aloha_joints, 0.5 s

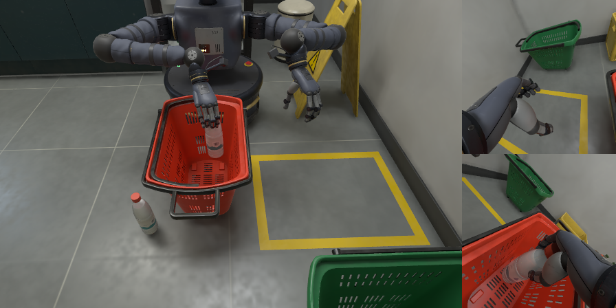R joints 100 25 -95 109 55 -70 75, 549 15 385, 13 4 -99, 94 31 14, 45, tips 15 16 124, 21 76 126, 4 76 126, -12 69 122, -28 88 110. L joints 95 57 -78 105 58 -89 86, 601 300 454, 18 -16 -97, -79 -61 -5, 78, tips 15 0 124, 21 -93 125, 4 -93 125, -12 -94 122, -28 -95 107. Torso joints 29. Camera 1301 72 1004, -69 1 -73, 3 100 -2
[1.657, 1.003, -1.353, 1.839, 1.019, -1.546, 1.506, 0.81, 0.015, 0.000, 0.124, 0.021, -0.093, 0.125, 0.004, -0.093, 0.125, -0.012, -0.094, 0.122, -0.028, -0.095, 0.107, 1.744, 0.431, -1.659, 1.898, 0.960, -1.222, 1.302, 0.47, 0.015, 0.016, 0.124, 0.021, 0.076, 0.126, 0.004, 0.076, 0.126, -0.012, 0.069, 0.122, -0.028, 0.088, 0.110, 0.029]

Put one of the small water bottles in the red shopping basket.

[1.650, 1.006, -1.356, 1.844, 1.013, -1.539, 1.511, 0.81, 0.015, -0.001, 0.124, 0.021, -0.094, 0.125, 0.004, -0.093, 0.125, -0.012, -0.095, 0.122, -0.028, -0.095, 0.107, 1.522, 0.411, -1.785, 1.870, 0.655, -1.132, 1.428, 0.32, 0.017, 0.049, 0.116, 0.020, 0.056, 0.121, 0.005, 0.064, 0.122, -0.012, 0.069, 0.122, -0.028, 0.089, 0.110, 0.034]
